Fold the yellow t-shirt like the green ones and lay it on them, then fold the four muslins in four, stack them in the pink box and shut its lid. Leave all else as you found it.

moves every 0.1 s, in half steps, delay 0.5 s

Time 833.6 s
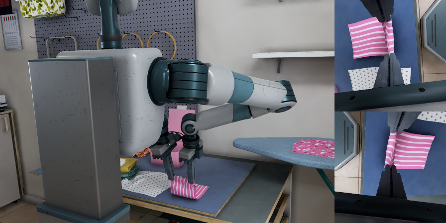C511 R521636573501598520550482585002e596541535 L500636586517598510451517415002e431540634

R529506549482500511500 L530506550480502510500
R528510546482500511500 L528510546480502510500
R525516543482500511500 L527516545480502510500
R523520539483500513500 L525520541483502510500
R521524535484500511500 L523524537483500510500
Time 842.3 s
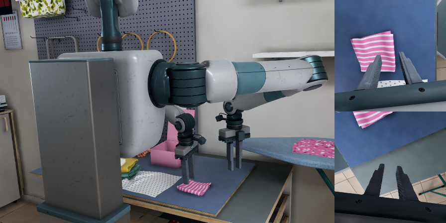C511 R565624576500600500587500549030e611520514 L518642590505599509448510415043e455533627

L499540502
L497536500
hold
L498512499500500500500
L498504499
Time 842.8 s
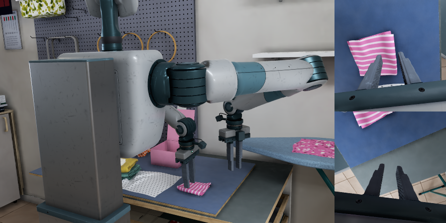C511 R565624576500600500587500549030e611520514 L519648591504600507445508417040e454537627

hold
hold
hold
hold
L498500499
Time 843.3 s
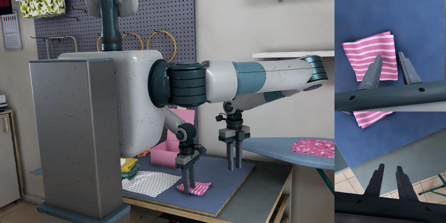C511 R565624576500600500587500549030e611520514 L519654592504600506444507417040e454541626

L498502499
L498504499
L497506500
hold
L497504500
L497504500
L498506499
hold
L498504499
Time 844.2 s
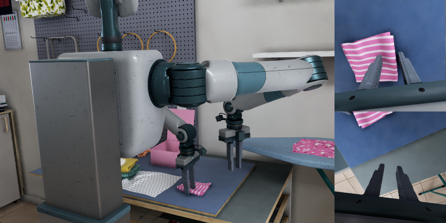C511 R565624576500600500587500549030e611520514 L519654591504600506444507417040e455542626

L498504499
hold
hold
hold
hold
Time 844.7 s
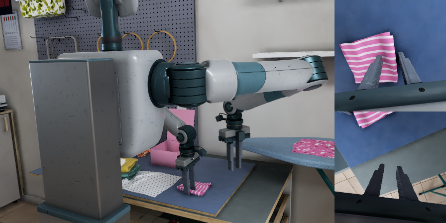C511 R565624576500600500587500549030e611520514 L519656592504600506444507417040e455543625

L499504502501500498494
L500502503
L502502504501500498489
L502502507
L502502507501500498494
L504500508
L502500507501500498493
L504502508
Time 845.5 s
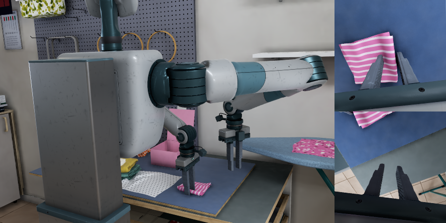C511 R565624575500600500587500549030e611521514 L518656591504600505444506417035e455543625

L502502507500500500494
L502502507
L502502507500500500493
L504500508500500500493
L504502508500500500494
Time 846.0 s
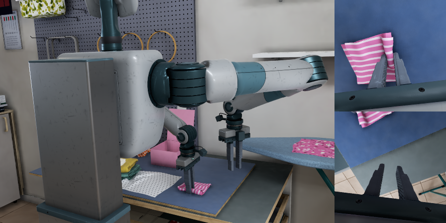C511 R565624575500600500587500549030e611521514 L519656592504600506444507417017e455543625

L502502507500500500494
L499502504501500498495
hold
hold
L499502502
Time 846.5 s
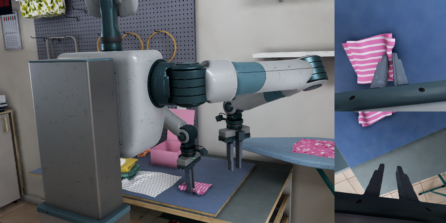C511 R565624575500600500587500549030e611521514 L520656594504600506444507417011e455543625

hold
hold
hold
hold
L499488502503500500500
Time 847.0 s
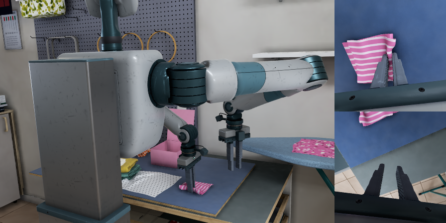C511 R565624575500600500587500549030e611521514 L521656594504600506444507417010e455543625

L501476506504500498500
L503462510508500496500
L503454512509500494500
L503450512511500496500
L504448515511500496500
L507446518509500494500
L506444522508500496500
L510444527505498496500
L512442534504498498500e494456508
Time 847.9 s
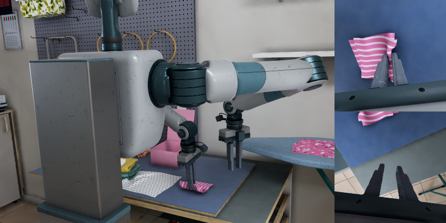C511 R565624576500600500587500549030e611520514 L521651596506599509444511418010e454540626

L513444539504498498500e491456508
L514442545e488454509
L513442549504498498500e490458507
L514442552e487460508
L510442554502498497500e480462510
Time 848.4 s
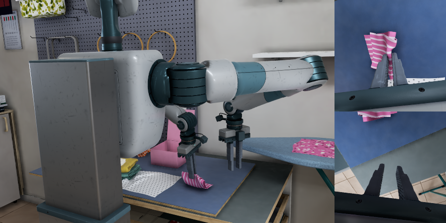C511 R565624576500600500587500549030e611520514 L523640600509598515445517418010e454533628

L507440555504498495500
L498438556505496496500
L495436558505496496500
L489434562504496498500
L484434565504496498500
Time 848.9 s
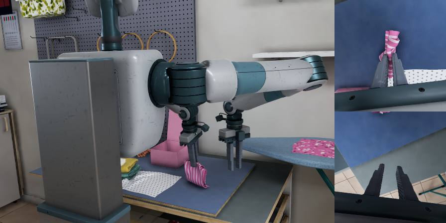C511 R565624576500600500587500549030e611520514 L526630609510598517446520418010e452525629

L480436567504496498500
L475438571505496496500
L472444571e452464512
L470450575505496496500
L471460576505496496500
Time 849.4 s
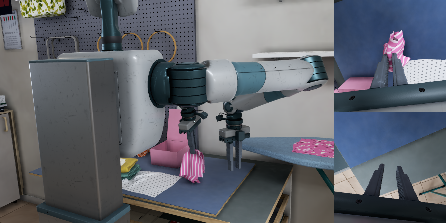C511 R565624576500600500587500549030e611520514 L526618620511597520449523417010e446517631

L473470577505496496500
L473478580505498496500
L472482581505498496500
L470486585505500496500
L470488585508500496500
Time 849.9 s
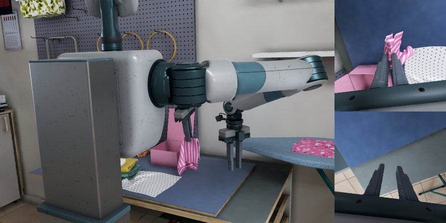C511 R565624576500600500587500549030e611520514 L522608633513597523451526417009e437509634

L470488587508500496500e465504507
L469490586508500496500e466500505
L468490588
R498498499 L469492586505500496500
L470490587508500496500
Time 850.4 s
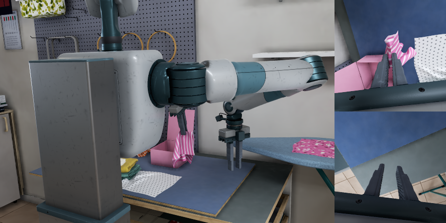C511 R565624576500600500587500549030e611520514 L516603650515595526453530417009e428508636

L472492586
L475492581508500496500
L476494577
L480494575507500498500
L483494570507500498500
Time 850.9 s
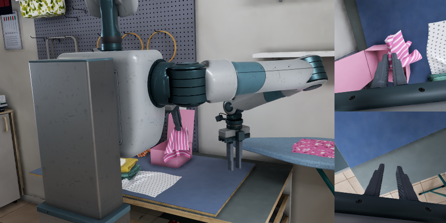C511 R565624576500600500587500549030e611520514 L511602667517594530454534418009e421508637

L487496565505500496500
L491500560505500496500
L491508556505500496500e512518501
L495516554505500496500
L496524549507500498500
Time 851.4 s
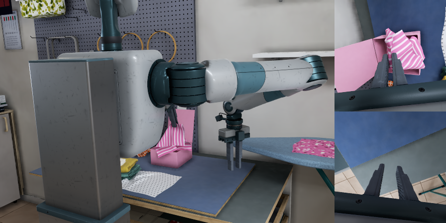C511 R565624576500600500587500549030e611520514 L506601683518592533454538420009e416510637

L498530546507498498500
L499536542507500498500
L502538538505500496500
L502536534
L500532530504500498500
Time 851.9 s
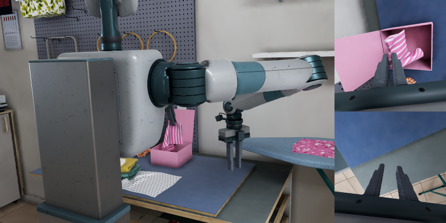C511 R565624576500600500587500549030e611520514 L505603694520591536455541421009e416513638

L500520520
hold
hold
hold
L498498499
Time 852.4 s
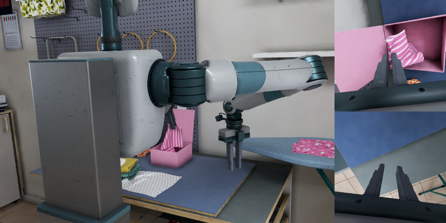C511 R565624576500600500587500549030e611520514 L505610703522590539456544422009e419519638

hold
hold
hold
hold
hold
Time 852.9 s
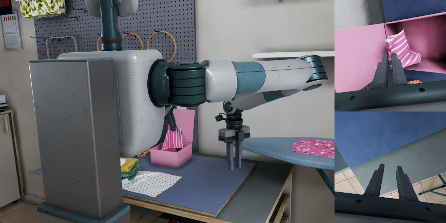C511 R565624576500600500587500549030e611520514 L505612705522589540456546423009e420522638

hold
hold
hold
hold
hold
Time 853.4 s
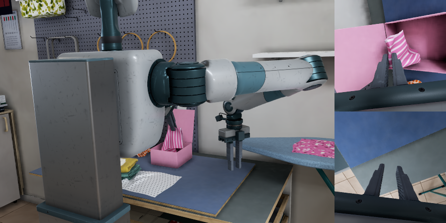C511 R565624576500600500587500549030e611520514 L505612705522589540456545423009e420522638

hold
hold
hold
hold
hold
hold
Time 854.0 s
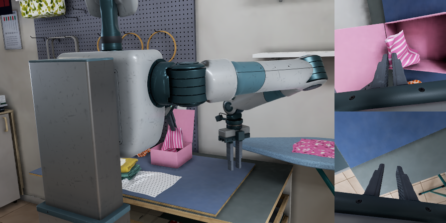C511 R565624576500600500587500549030e611520514 L505612705522589540456545423009e420522638

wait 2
L503502502
L504508508
L509514512
L509518514
L509520514501500498500
L508522516
L508524516
L508526513
L507528510501500498500
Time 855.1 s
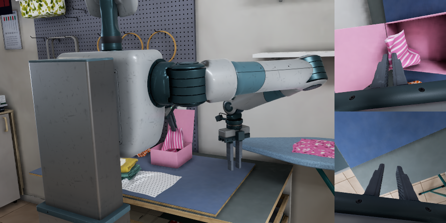C511 R565624576500600500587500549030e611520514 L506614706522589540456545423009e422523637

L506528509
L504532505
L502534504e527526490
L500536500e526528492
L496538495
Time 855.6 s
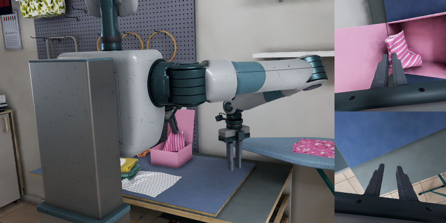C511 R565624576500600500587500549030e611520514 L508619710523589540456546423009e426528637

L494540491
L492540487
L490534483
L487530478
L483526470
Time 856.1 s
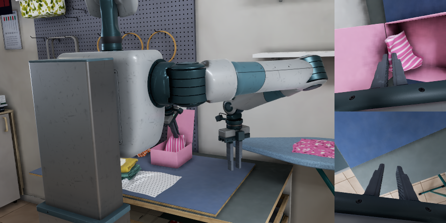C511 R565624576500600500587500549030e611520514 L509625711523589540456546423009e430533635

L480524466497500500500
L477522463
L477522463
L478524462
L480524466499500502500
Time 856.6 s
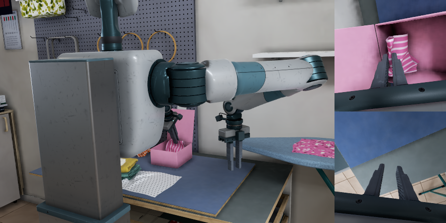C511 R565624576500600500587500549030e611520514 L508633708523589540456546423009e429537635

L482524467e494506501
L483524470497500500500
L481524471497500500500
L481524471
L483524473497500500500
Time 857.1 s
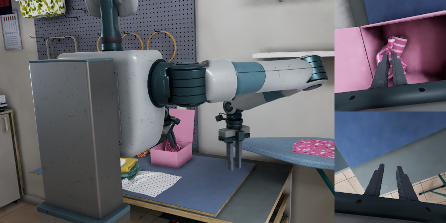C511 R565624576500600500587500549030e611520514 L504638702523589539456545422009e424537636

L486522472498500503500
L486522475
L486520475496500502500
L488520476496500502500
L488518479
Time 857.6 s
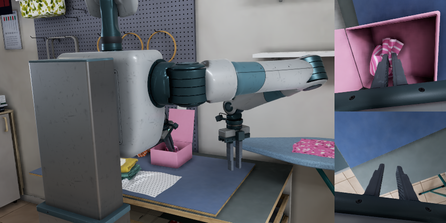C511 R565624576500600500587500549030e611520514 L501643697522590538456544422009e421538636

L490516480
L490512483499500502500
L492508487
hold
hold
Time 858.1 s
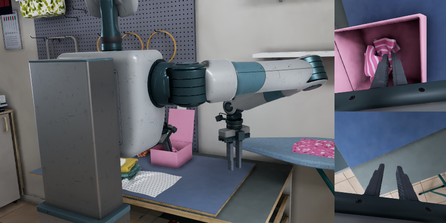C511 R565624576500600500587500549030e611520514 L499647693521591537456542421009e419540636

hold
hold
hold
hold
L498496499
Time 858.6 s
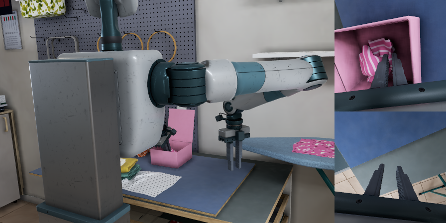C511 R565624576500600500587500549030e611520514 L497650690520591536455541420009e419541636

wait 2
R506490472 L502486501497500500500
R515480446 L504478505
R522472419 L506468509496500502500
R527466406 L507462508496500502500
R528466401 L508458509496500502500e519480501
R528466401 L507456510495500504500
R525468409 L506452512495500504500
R520472418 L506448512495500504500
R515478439 L507444510495500504500
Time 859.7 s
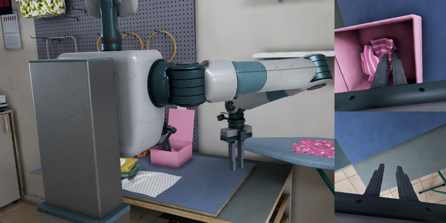C511 R567622570500600500587500549030e613519508 L497648691520592534455540420009e419539636

R511484458 L506440512
L504434511496500502500
L504432511
L504424511496500502500e507460500
L506420509
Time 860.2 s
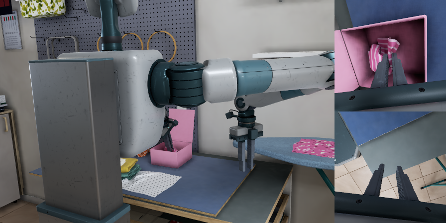C511 R572616552500600500587500549030e618517488 L499639693518593531454536419009e421535637

L504416508
L504412508499500502500
L502410507497500500500
L502408504496500502500
L500408503e507452498
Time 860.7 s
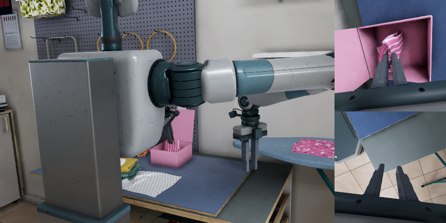C511 R574614547500600500587500549030e619516482 L500627696516594529454533418009e421529637

Re498494506 L500406497496500502500e504452498
L500398493e502446497
L499394487496500502500
L499390484496500502500
L500392480495500504500
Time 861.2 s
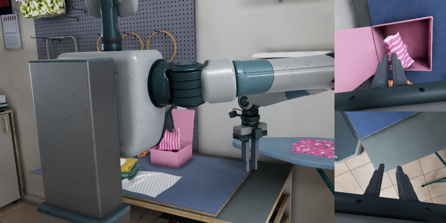C511 R574614547500600500587500549030e619516482 L502611697516595527454531417009e421520638

L501402476
L501418471495500504500
L504440468e509468494
L506464465495500504500e515476493
L513480455495500504500
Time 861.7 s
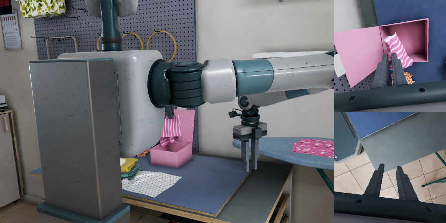C511 R574614547500600500587500549030e619515482 L502592696515596525453529416009e420509637

L520492443492500504500
L531496431492500504500
L539496420492500504500
L545498412492500504500e542488491
L550498408492500504500
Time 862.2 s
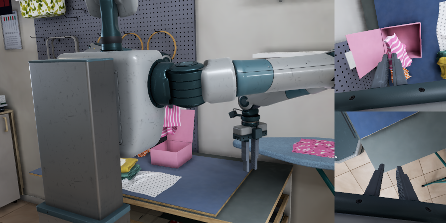C511 R574614547500600500587500549030e619515482 L503577691513597522453526416009e419501636

L554498406492500504500
L556498410492500504500
L557498415492500504500
L557500423493500502500
L555500432493502502500e562502483
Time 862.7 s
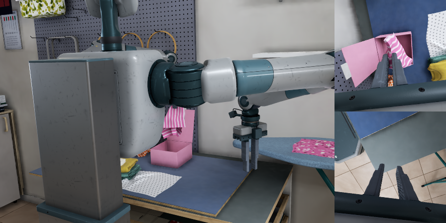C511 R574614547500600500587500549030e619515482 L509576679510598518452520415009e424498635

L555502439e563500482
L553504445496502502500
L551508448
L548514451496502502500
L547518453
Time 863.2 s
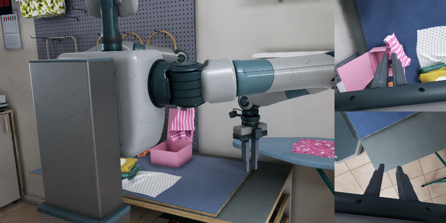C511 R574614547500600500587500549030e619515482 L521576662507599513452515414009e434497633

L548520456
L546520457497500500500
L544522460497500500500
L543524462497502500500e558520478
L539524464497502500500
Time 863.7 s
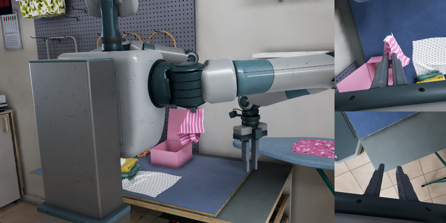C511 R574614547500600500587500549030e619515482 L531578651506599510451512414009e444497629

L539524467497502500500
R497498498 L538522468
L536522472
L533520472499500502500
L529518477499500502500
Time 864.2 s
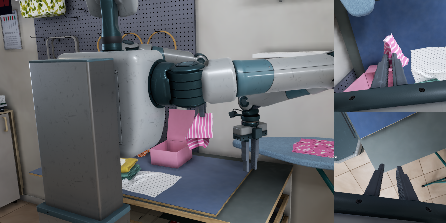C511 R574614547500600500587500549030e619515482 L541582644505600508450509414009e454501626

L520512483
hold
hold
hold
hold
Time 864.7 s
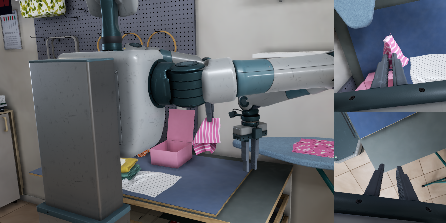C511 R574614547500600500587500549030e619515482 L549587638504600506449507414009e462504622

hold
hold
L496498499
R496496499
hold
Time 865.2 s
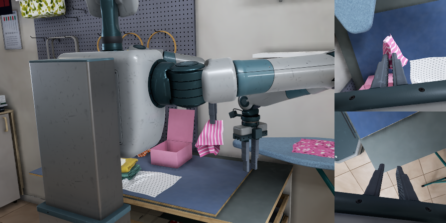C511 R574614547500600500587500549030e619515482 L552589636503600506449507414009e466506621

L496498499
R497498500
hold
hold
hold
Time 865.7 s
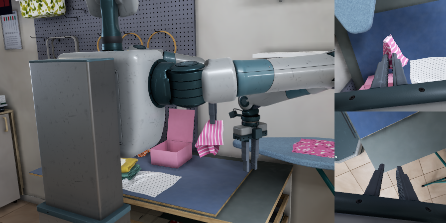C511 R574614547500600500587500549030e619515482 L552589636503600506449507414009e466506621

hold
hold
hold
hold
hold
